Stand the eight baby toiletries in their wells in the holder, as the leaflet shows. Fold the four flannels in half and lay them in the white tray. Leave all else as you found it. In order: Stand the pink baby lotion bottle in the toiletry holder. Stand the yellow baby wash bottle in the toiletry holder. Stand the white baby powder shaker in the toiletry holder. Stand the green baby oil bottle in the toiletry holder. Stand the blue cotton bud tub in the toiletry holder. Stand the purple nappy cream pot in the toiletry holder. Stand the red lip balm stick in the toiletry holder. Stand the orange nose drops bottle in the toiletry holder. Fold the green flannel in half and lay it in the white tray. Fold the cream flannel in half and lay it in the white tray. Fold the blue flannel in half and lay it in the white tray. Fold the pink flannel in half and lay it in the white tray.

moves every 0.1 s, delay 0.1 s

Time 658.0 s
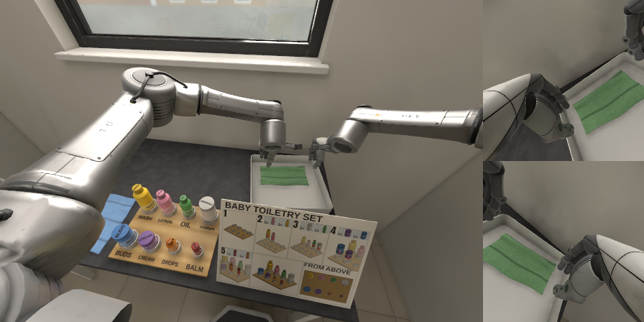C539 R610630357500600500528500596030t515528634i525574636m507574636r489575631e636538262 L564630370500600500473500404030t515472634i525426635m506426635r489426632e476544351 E524539

E649439
E638443
E616452
E586465
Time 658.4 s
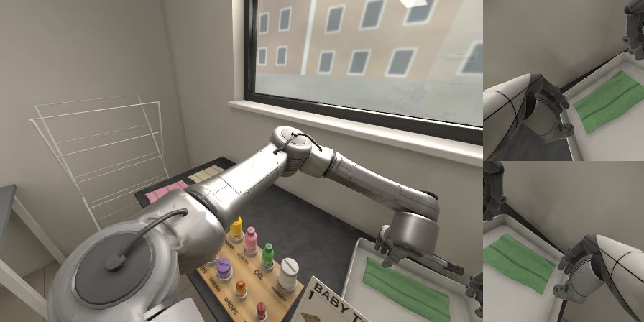C525 R663636273500600500576500565030t515528634i525574636m507574636r489575631e633544179 L632636309500600500424500435030t515472634i525426635m506426635r489426632e548549341 E558525

E551479
hold
hold
hold
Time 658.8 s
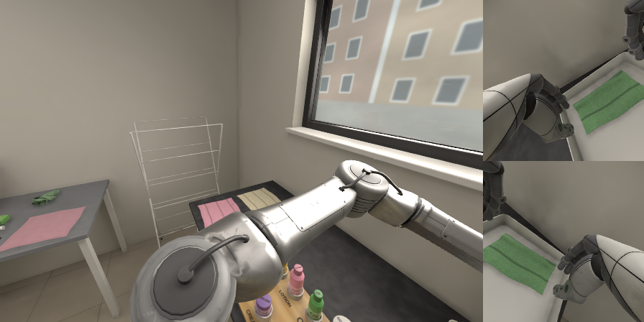C522 R668637252500600500583500555030t515528634i525574636m507574636r489575631e626545163 L642637292500600500417500445030t515472634i525426635m506426635r489426632e563551334 E565522

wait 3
E498501
E485507
E459518
E425533
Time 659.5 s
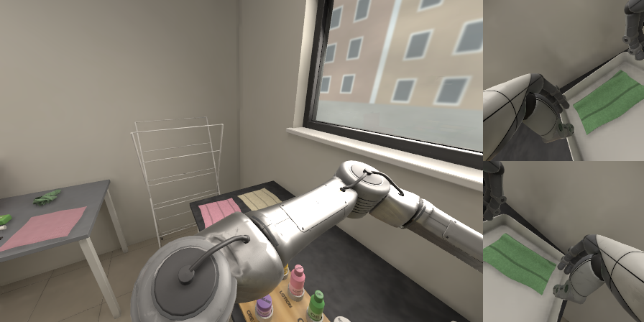C524 R666636262500600500580500560030t515528634i525574636m507574636r489575631e630545171 L637636300500600500420500440030t515472634i525426635m506426635r489426632e556550338 E562524

E394546
E369557
E355563
E352564
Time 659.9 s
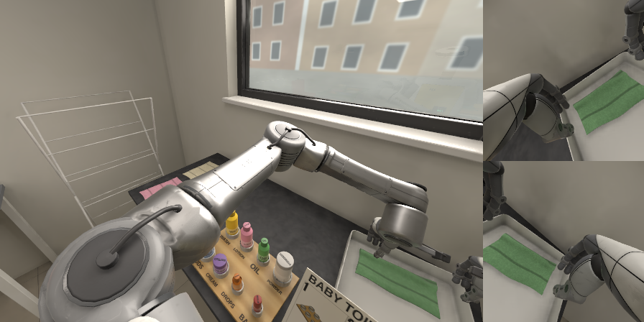C536 R626631340500600500540500592030t515528634i525574636m507574636r489575631e640539243 L582631360500600500460500408030t515472634i525426635m506426635r489426632e493545353 E532536

E362560
E382551
E412538
E448523
